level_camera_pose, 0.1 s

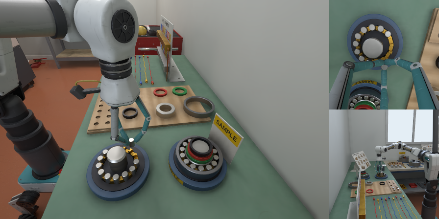R -92 331 289, -1 100 1, 22 -1 98, 10, tips 0 -6 199, 6 3 200, -18 10 199. Base. Camera 1270, 2 60 80, 100 -3 0
R477583322499600501522499598010t500500500i500500500m500500500 B500500500

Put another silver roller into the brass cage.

R481587317500600500521500598000t500503499i494499498m506496498
